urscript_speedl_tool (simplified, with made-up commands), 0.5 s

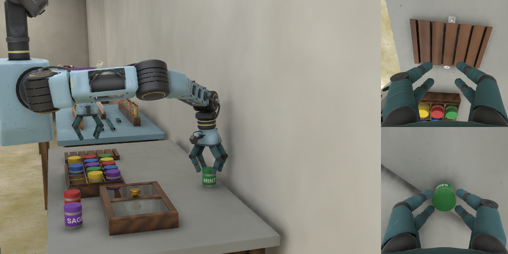R 54 440 1554, 4 100 2, -83 3 56, 41, tips 18 -28 131, 19 29 131, -19 29 131, -19 -28 131. L -405 396 1890, 0 100 0, 94 0 34, 43, tips 19 29 131, 19 -30 131, -19 -29 131, -19 29 131. Base. Camera 502, 0 19 98, 100 1 0

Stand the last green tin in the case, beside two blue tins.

right: speedl(in_tool([0.002, -0.001, 0.002, 0.02, 0.01, 0.00]), a=5)
right: rq_move(223)
right: set_thumb([0.000, 0.011, 0.000])
right: set_index([0.000, -0.008, 0.000])
right: set_middle([0.000, -0.008, 0.000])
right: set_ring([0.000, 0.008, 0.000])
left: speedl(in_tool([0.000, 0.000, 0.000, 0.00, 0.00, 0.00]), a=5)
left: rq_move(158)
left: set_thumb([0.000, 0.000, 0.000])
left: set_index([0.000, 0.000, 0.000])
left: set_middle([0.000, 0.000, 0.000])
left: set_ring([0.000, 0.000, 0.000])
set_base([0.000, 0.000, 0.000])
